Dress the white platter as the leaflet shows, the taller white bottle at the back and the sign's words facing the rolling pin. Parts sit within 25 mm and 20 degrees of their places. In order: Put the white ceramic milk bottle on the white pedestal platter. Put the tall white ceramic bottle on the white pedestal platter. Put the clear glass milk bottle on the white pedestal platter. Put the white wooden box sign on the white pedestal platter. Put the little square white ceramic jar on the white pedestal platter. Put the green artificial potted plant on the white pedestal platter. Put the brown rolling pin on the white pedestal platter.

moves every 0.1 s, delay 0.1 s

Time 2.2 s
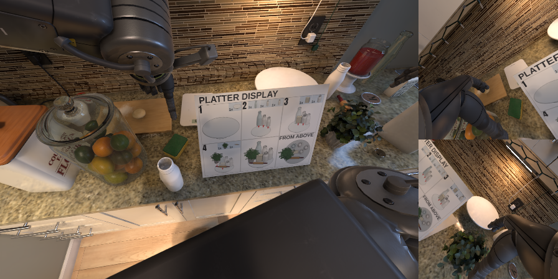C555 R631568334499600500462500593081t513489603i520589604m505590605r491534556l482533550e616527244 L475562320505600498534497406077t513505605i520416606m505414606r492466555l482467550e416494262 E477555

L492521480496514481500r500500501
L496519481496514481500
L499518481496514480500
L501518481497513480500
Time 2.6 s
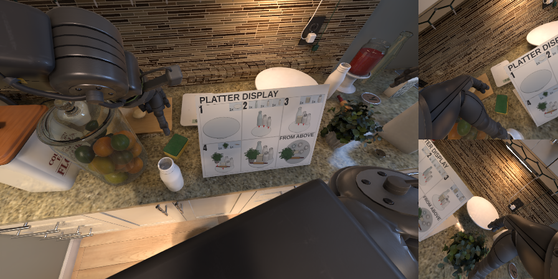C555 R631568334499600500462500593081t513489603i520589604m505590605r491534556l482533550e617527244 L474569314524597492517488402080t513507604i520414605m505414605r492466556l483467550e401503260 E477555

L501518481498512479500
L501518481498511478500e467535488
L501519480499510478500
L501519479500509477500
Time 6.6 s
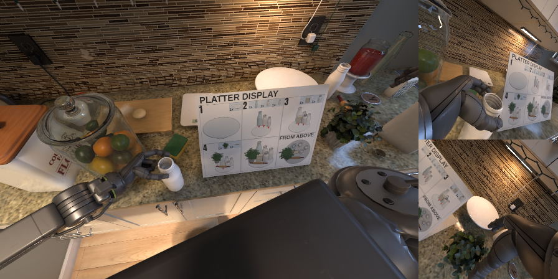C555 R632568334499600500462500593081t513489603i520589604m505590605r491534556l482533550e617527245 L467604303590542511513500401048t513490605i520427606m505432606r492466556l483467550e377580222 E477555

Lt500496500i500503500m500505500
Lt500493500i500507500m500500499
Lt500501500i500511500m500499500
Li500511500
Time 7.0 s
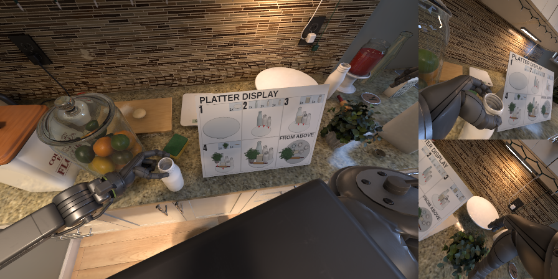C555 R632568334499600500462500593081t513489603i520589604m505590605r491534556l482533550e617527245 L467604303590542512513500401040t513486605i520433606m505434605r492466556l483467550e377580222 E477555

Lt500495499i500500499m500504499r500500499
Lt501483497i500500499m500508498r500500498l500500499
Lt502475494i499504498m500510497r500500497l500500498
Lt501479495i499508498m500510497
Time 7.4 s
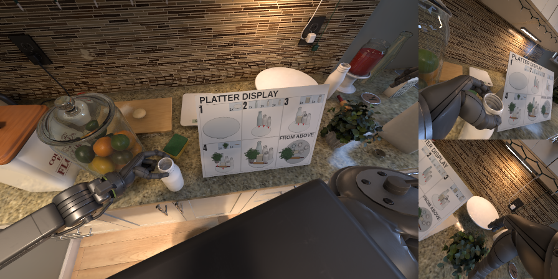C555 R632568334499600500462500593081t513489603i520589604m505590605r491534556l482533550e617527245 L467604303590542511513500401037t513485604i520435605m505435605r492466555l482467549e377580222 E477555

L499497499t501480495i499510498m500513497r500500498l500500498
L499494499r500500498l500500498
L500489498r500500498e500499499
L500485498r500500498l501499498e499498499
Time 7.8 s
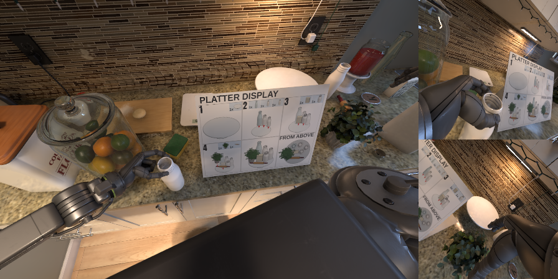C555 R632568334499600500462500593081t513489603i520589604m505590605r491534556l482533550e617527245 L467603303590542512513500401036t512484604i520436605m505435605r492466552l482467546e377580222 E477555

L500481498
L499479499t503479495r500500498l500500498
L499480499
L499483499
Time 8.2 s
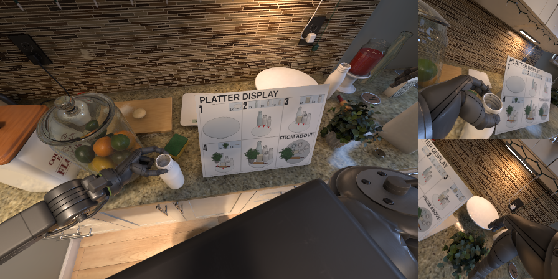C555 R632568334499600500462500593081t513489603i520589604m505590605r491534556l482533550e617527245 L467598303590542511513500401036t512484604i520436605m505435605r492467550l482466544e376578223 E477555

Li499509499r500499498l500499499
hold
L500498498
hold
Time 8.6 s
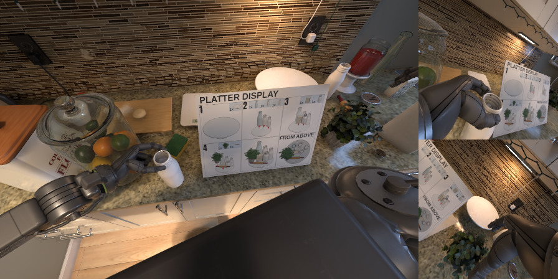C555 R632568334499600500462500593081t513489603i520589604m505590605r491534556l482533550e617527245 L467594303590542511513500401036t513484604i519436605m505435605r492466548l482465543e376577223 E477555

hold
L500486503r499499499
L501473508
L503459515
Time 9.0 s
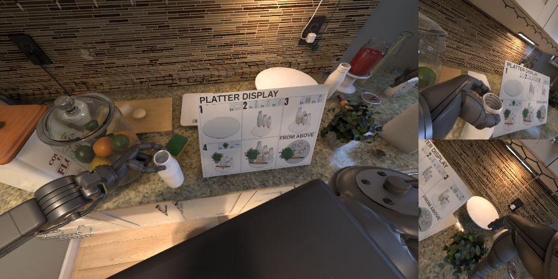C555 R632568334500600500462500593081t513489603i520589604m505590605r491534556l482533550e617527245 L467592303590542512513500401036t513484604i519436605m505435605r492465547l482465543e376576225 E477555

L504450520500499500500
L507442522501500500500
L509436521501502500500
L514433514501507500500
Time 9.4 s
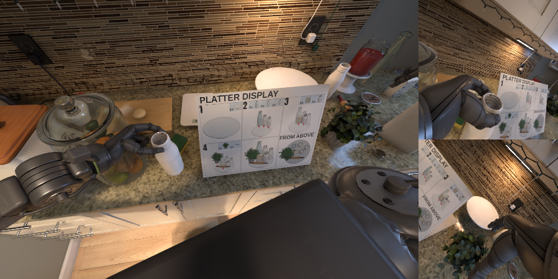C555 R632568334500600500462500593081t513489603i520589604m505590605r491534556l482533550e617527244 L469576310590542512513500401036t513484604i519436605m505435605r491465547l482465543e376570236 E477555

L518434505500512500500
L521440492500518500500
L523448482500522500500
L521457473501524499500
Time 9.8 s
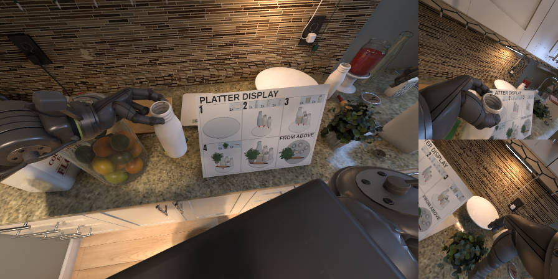C555 R632568334500600500462500593081t513489603i520589604m505590605r491534556l482533550e617527244 L475555311590543498498500400036t513484604i519436605m505435605r491465547l482465543e377559247 E477555

L516465470501525499500
L502473475500524499500
L488480483500522499500
L478488495500519499500
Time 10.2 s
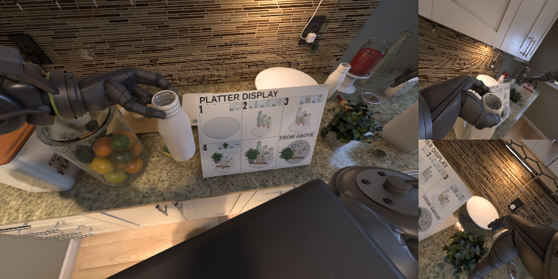C555 R632568334499600500462500593081t513489603i520589604m505590605r491534556l482533550e617527244 L479544302586543474472500404036t513484604i519436605m505435605r491465547l482465543e378558251 E477555

L474494504500515499500
L476498509500511499500
L480500509500508500500
L488501505
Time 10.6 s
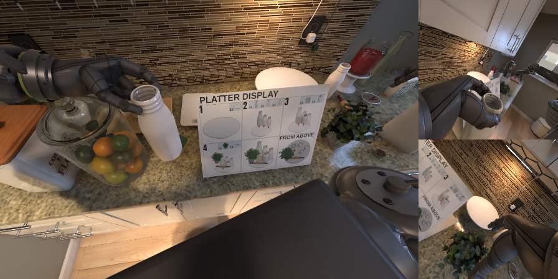C555 R632568334500600500462500593081t513489603i520589604m505590605r491534556l482533550e617527244 L472542303581542460456500410036t513484604i519436605m505435605r491465547l482465543e380562253 E477555

hold
L497500499
hold
hold
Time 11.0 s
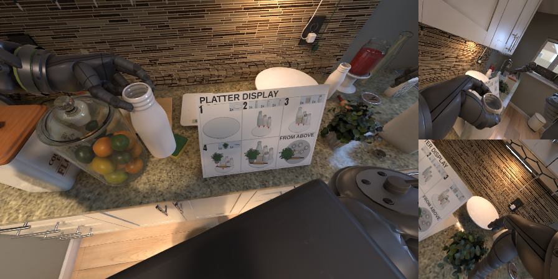C555 R632568334499600500462500593081t513489603i520589604m505590605r491534556l482533550e617527244 L470542304580543458453500412036t513484604i519436605m505435605r491465547l482465543e380562253 E477555

hold
hold
hold
hold
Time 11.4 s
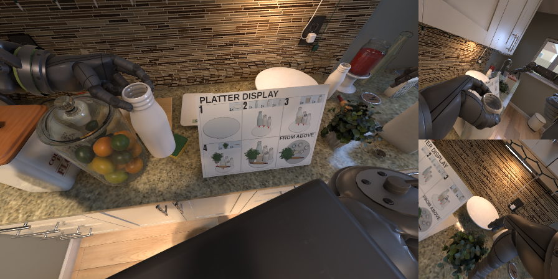C555 R632568334500600500462500593081t513489603i520589604m505590605r491534556l482533550e617527244 L470542304580543458453500411036t513484604i519436605m505435605r491465547l482465543e380562253 E477555

hold
B500498500
B498492498
B496484496
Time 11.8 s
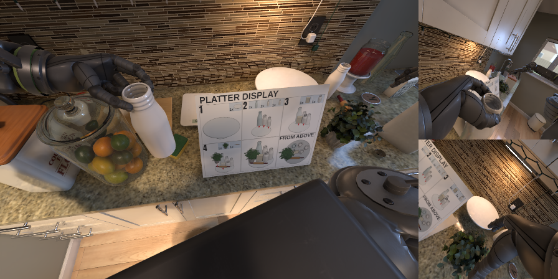C555 R632567334500600500462500593081t513489603i520589604m505590605r491534556l482533550e618527244 L470542304580542458453500411036t513484604i519436605m505435605r491465547l482465543e381562253 E477555

L503499498 B495475495
Lt503479495i500509499m499513496r500499500 B494467493
B492460492
B490454490
